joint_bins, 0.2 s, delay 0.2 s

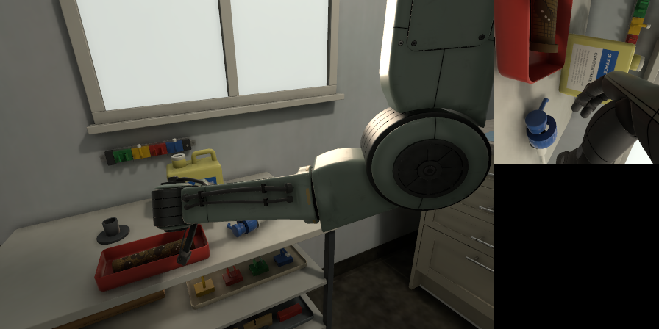R joints -29 -6 87 -68 -78 25, 472 -42 92, -5 -86 -50, 100 -6 0, 70, tips 19 12 149, 31 100 150, 8 101 150, -13 48 80. Torso joints 814. Camera 2 300 414, 71 -62 -33, -68 -73 -8

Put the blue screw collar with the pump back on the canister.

136 131 110 123 138 141 156 128 128 128 128 128 128 128 128 128 128 128 128 128
